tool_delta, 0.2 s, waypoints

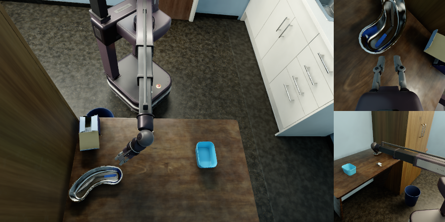R -115 971 225, -61 72 -35, -69 -25 68, 20. Camera 1818, 10 88 46, 99 -12 0

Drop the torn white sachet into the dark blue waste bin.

R458506466525507482507
